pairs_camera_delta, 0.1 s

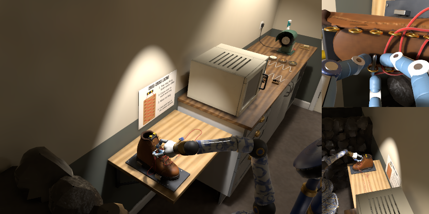R -15 239 1585, -65 15 74, 10 99 -10, 25, tips 0 -15 147, 14 8 147, -26 15 147. Base. Camera 2038, 5 -84 -54

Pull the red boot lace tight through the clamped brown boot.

position x=+0 y=+2 z=-1 rotation rx=-0.9 ry=+0.0 rz=+0.9 grip=+1 index index_x=+0 index_y=+0 index_z=+0 middle middle_x=+0 middle_y=-1 middle_z=+0 | base forward=+0 left=+0 turn_left=+0.0
